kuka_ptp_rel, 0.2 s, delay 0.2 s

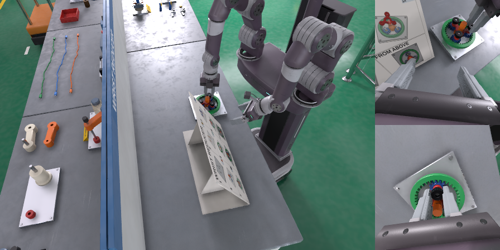R joints -3 16 30 127 -3 7 -45, 313 -178 64, 1 -1 -100, -78 62 -1, 25. L joints 0 -4 56 126 116 44 3, 315 50 113, 33 -62 -71, -88 -47 0, 90. Torso joints 688. Base. Camera 872 593 974, -30 -56 -77, -85 52 -4

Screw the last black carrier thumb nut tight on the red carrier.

R: PTP_REL {A1 0.09, A2 -0.23, A3 0.36, A4 -0.14, A5 0.51, A6 -0.09, A7 20.71}
R: GRIP(17.3)
